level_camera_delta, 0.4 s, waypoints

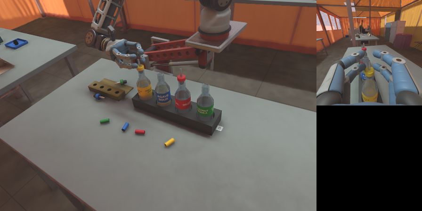R -123 369 682, 73 5 -69, -69 -1 -73, 18, tips 19 -17 147, 18 16 147, -18 17 146, -18 -17 146. Base. Camera 582, -9 66 75, 99 13 0

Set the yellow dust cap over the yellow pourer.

R496500503500499500505t500498500i500503500m500503500r500497500 B500500500
